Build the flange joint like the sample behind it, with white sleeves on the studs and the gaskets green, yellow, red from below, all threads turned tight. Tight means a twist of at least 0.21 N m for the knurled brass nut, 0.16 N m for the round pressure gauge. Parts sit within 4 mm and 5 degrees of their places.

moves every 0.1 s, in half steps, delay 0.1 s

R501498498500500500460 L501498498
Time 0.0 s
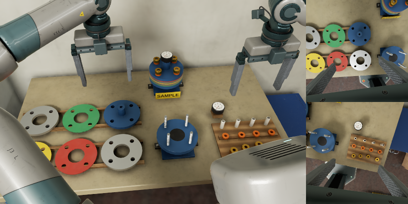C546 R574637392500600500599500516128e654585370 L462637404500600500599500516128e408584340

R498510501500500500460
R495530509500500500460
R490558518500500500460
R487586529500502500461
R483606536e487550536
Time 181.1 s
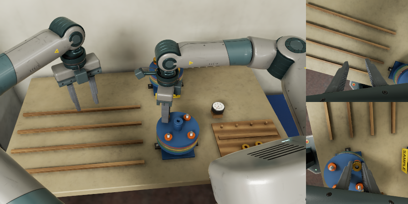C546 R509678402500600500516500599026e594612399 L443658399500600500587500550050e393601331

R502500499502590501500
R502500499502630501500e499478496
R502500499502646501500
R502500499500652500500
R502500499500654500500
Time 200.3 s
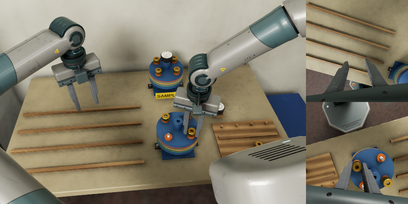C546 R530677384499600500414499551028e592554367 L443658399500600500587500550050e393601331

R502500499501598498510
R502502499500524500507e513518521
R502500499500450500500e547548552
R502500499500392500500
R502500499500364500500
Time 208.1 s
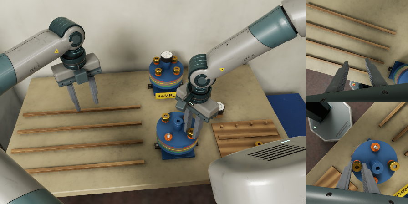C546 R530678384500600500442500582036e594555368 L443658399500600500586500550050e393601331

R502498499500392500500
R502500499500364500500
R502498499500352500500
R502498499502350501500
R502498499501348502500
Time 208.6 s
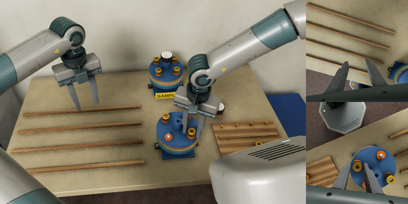C546 R530678384500600500403500525036e601565377 L443658399500600500587500550050e393601331

R502498499499348502500e537564543
R502500499500348500500
R502500499500350500500
R501500498500350500500
R501498498500350500500e522556532
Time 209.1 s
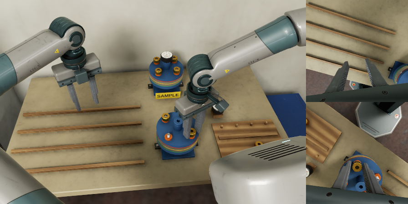C546 R530678384500600500426500433036e608576384 L443658399500600500587500550050e393601331

R502498499500348500500
R502498499500348500500e515550526
R502498499499348502500
R502498499500348500500e514550523
R502500499500348500500
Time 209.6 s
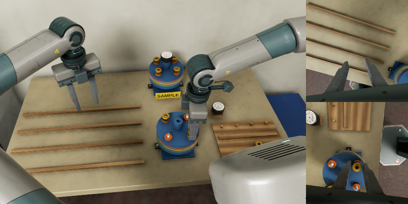C546 R530677384500600500516500401036e611586389 L443658399500600500587500550050e393601331

R502500499500348500500e507546519
R501500498500348500500
R501498498500348500500
R503498497500348500500e505544516
R503498497500348500500
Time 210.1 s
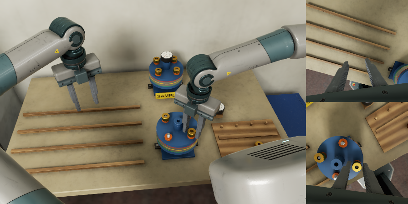C546 R530678384500600500592500460036e613594392 L443658399500600500587500550050e393601331

R502498499500348500500e504538514
R502500499500350500500
R502498499500350500500
R502500499500348500500e501536511
R502498499500348500500
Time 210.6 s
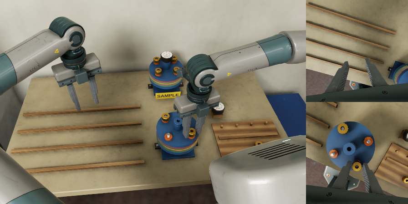C546 R530677384500600500584500555036e614601395 L443658399500600500587500550050e393601331

R502498499500352500500
R501498498500370500500
R501500498500394500479e498522506
R501500498502428501500
R502498499502456501500
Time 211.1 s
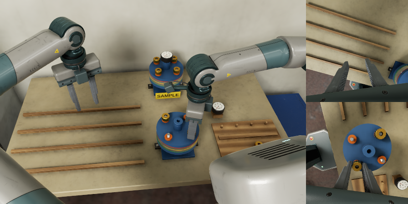C546 R530678384500600500512500599027e614606396 L443658399500600500586500550050e393601331

hold
hold
hold
hold
hold
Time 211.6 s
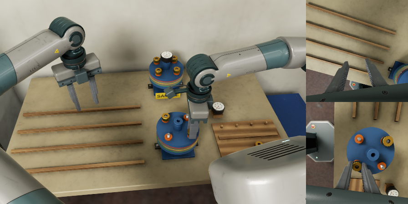C546 R530678384500600500499500600027e614606396 L443658399500600500586500550050e393601331

R502498499500544500500
R502500499500588500500
R502500499500628500500e500476494
R502500499500644500500
R502500499500650500500
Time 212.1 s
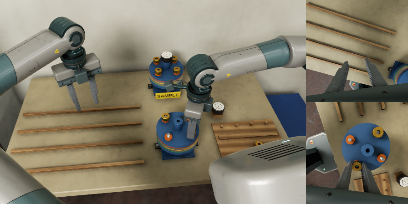C546 R530678384500600500549500587026e614603395 L443658399500600500587500550050e393601331

R502500499500652500500e497468491
R502500499500652500500
R502500499500652500500
R502500499500652500500e491466489
R502500499500654500500
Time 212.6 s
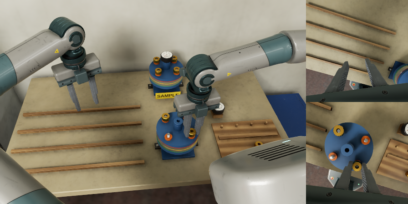C546 R530678384500600500600500507027e613597393 L443658399500600500587500550050e393601331

R502500499500654500500e492456485
R502500499500654500500
R504500499500652500500
R504500499500652500500e490460484
R504500499500652500500
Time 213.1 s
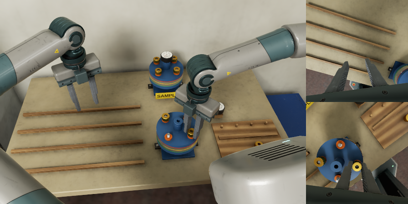C546 R530678384500600500559500420027e612589390 L443658399500600500586500550050e393601331

R504500499500652500500
R505500497500654500500e485456481
R505500497500654500500
R505500497500654500500e480450475
R505500497500652500500
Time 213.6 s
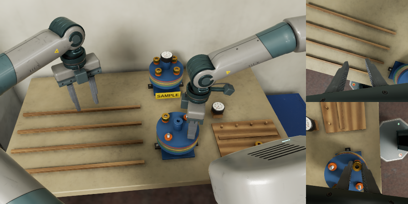C546 R530678384500600500464500407027e609580386 L443658399500600500587500550050e393601331

R505500497500652500500
R505500497500652500500e473448471
R505500497500654500500
R503500497500654500500
R503500497500654500500e462444461
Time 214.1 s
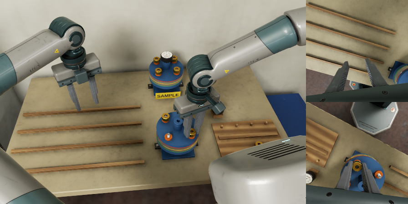C546 R530678384500600500402500480027e605570381 L443658399500600500587500550050e393601331

R503500497500652500500
R503500497500652500500
R503500497500648500500e450444453
R503500497500630500500
R503498497500598500510
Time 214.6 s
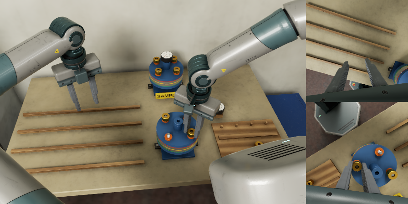C546 R530678384500600500428500570027e597559372 L443658399500600500587500550050e393601331

R503498497500524500509
R503498497500450500500
R502498499500392500500
R502500499500364500500
R502500501500354500500
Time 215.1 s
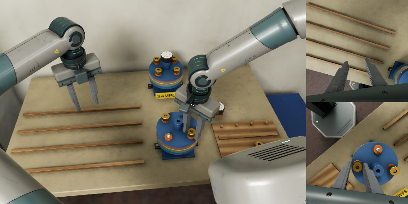C546 R530678384500600500415500552036e599561374 L443658399500600500587500550050e393601331

R502498499500350500500e540564548
R502498499500350500500
R502498499500350500500
R502500499500350500500e530560538
R502500499499348502500
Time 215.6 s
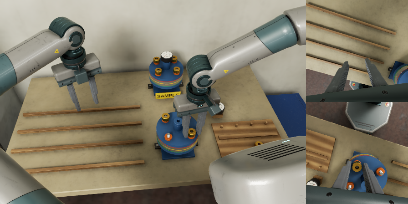C546 R530678384500600500409500458036e606573382 L443658399500600500586500550050e393601331

R502498499499348502500
R502498499500348500500e520556529
R502498499500348500500
R502500499500348500500e516548524
R502500499500348500500
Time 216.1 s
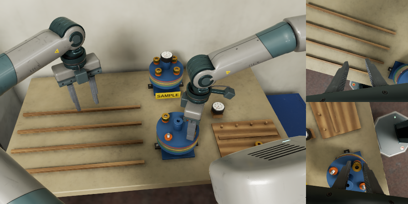C546 R530678384500600500486500401036e610583388 L443658399500600500587500550050e393601331

R502500499500348500500
R502500499500350500500e510550522
R502498499500350500500
R502498499500350500500e507542517
R501498498500348500500
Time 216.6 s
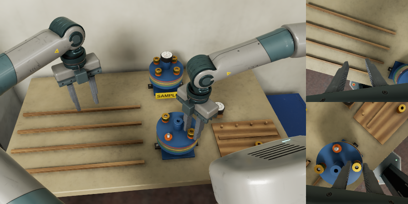C546 R530678384500600500575500434036e612592391 L443658399500600500587500550050e393601331

R501498498500348500500
R501500498500348500500e504540514
R502498499500348500500
R503498497500348500500
R503498497500348500500e503538511
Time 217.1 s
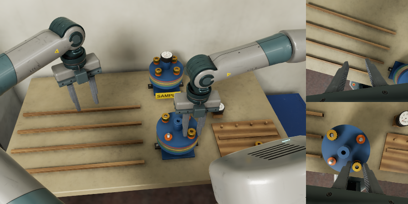C546 R530678384500600500596500528036e613599394 L443658399500600500586500550050e393601331

R502500499500348500500
R502500499500348500500e499536510
R502500499500352500500
R502498499500370500500
R502498499500394500479e500522506
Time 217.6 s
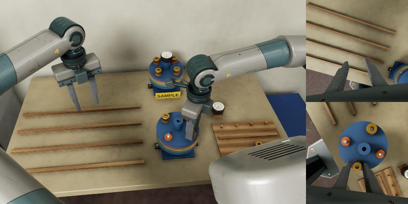C546 R530678384500600500531500595036e614606396 L443658399500600500587500550050e393601331

R502498499502428501500
R502498499502456501500
hold
hold
hold
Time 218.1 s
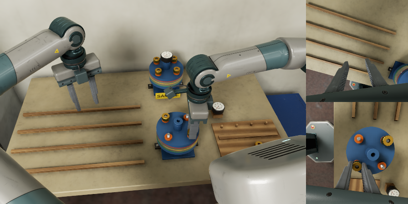C546 R530678384500600500499500600027e614607396 L443658399500600500587500550050e393601331

hold
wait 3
R502498499500544500500
R502498499500588500500
R502500499500628500500e498476493
R502500499500644500500
